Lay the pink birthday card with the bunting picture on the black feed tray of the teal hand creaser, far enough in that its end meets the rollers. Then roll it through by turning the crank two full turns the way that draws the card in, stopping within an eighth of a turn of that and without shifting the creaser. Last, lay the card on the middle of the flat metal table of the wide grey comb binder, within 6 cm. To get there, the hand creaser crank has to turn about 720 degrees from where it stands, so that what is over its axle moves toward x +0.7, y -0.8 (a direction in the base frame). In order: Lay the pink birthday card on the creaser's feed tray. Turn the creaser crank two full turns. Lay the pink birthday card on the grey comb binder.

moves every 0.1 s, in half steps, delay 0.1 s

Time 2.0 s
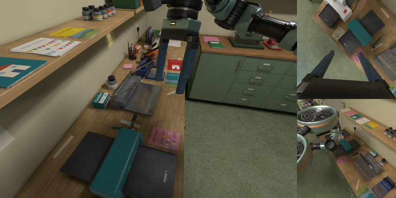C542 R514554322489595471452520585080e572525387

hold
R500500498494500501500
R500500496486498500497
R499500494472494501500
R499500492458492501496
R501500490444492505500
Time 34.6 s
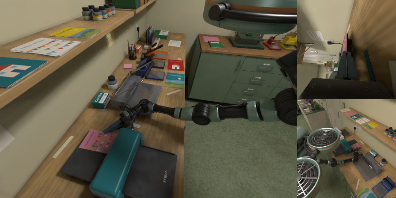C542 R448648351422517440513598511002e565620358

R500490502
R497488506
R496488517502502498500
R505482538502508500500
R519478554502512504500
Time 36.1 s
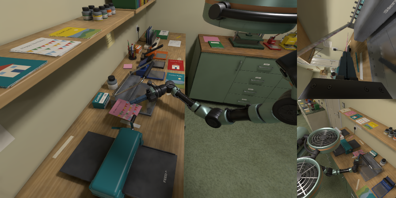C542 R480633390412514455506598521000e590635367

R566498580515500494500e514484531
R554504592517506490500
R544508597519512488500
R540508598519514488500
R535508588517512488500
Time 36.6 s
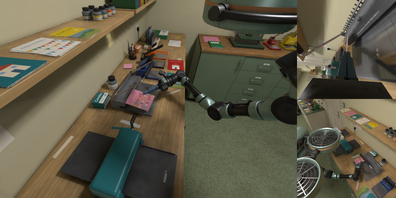C542 R497633413412527462513593535000e595631376

R529508575515512490500
R521506554511508493500
R512502533505506495500
R504500516
hold
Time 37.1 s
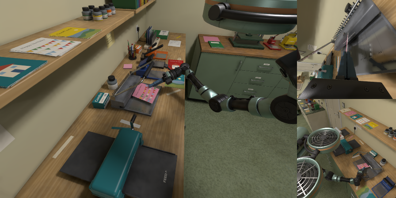C542 R504635431411538473524587543000e597625383

R500500500502500500500
hold
hold
R500508500
R500516500498500500510
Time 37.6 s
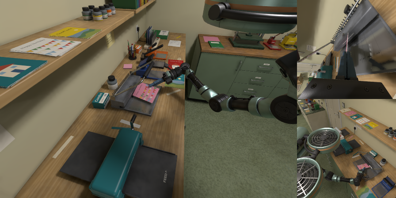C542 R504635431411538474524586544000e597624383

R500524502498500500507
R500530504500500500511
R503532506
R505530505500500500512
R505524505
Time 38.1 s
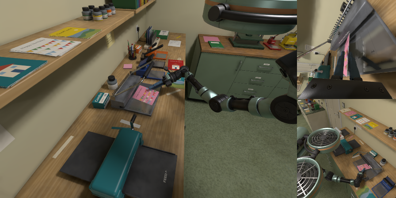C542 R505642432411538474524587544013e597625383

R502516504
R500508502
hold
hold
hold
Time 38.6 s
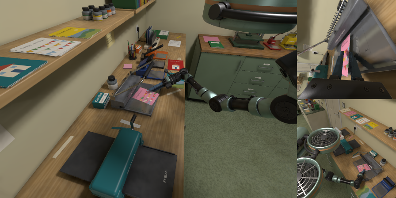C542 R505646433411538474524587544017e597625383

R505500509
R510500519
R517498526
R526494529500500500509
R537482524
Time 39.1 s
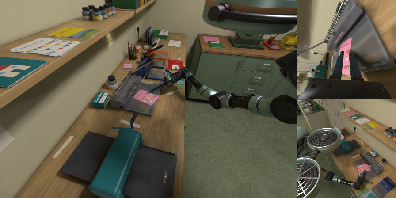C542 R508645437411538473524587543017e597622386

R550472512500500500516
R565460506
R575452505500500500509
R573454503
R563462502500500500503
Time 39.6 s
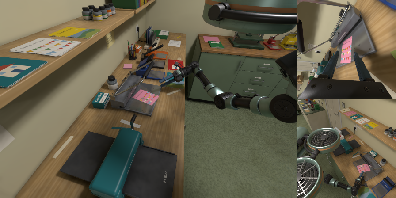C542 R525635441411538474524587544047e605623387

R543474503
R524484501
R512492501
hold
hold
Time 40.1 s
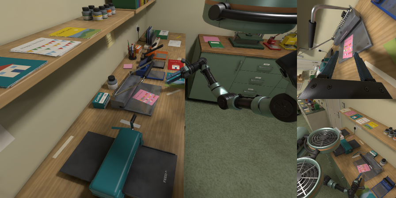C542 R533630441411538474524587544050e610625387

hold
hold
hold
hold
hold
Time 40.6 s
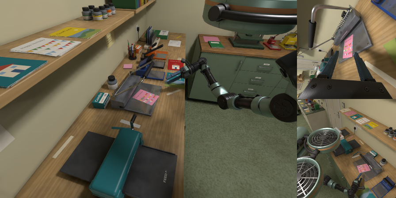C542 R533630441411538474524587544050e610624387

hold
hold
hold
hold
hold
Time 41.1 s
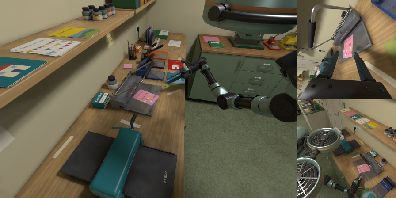C542 R533630441411538474524587544050e610624387

done
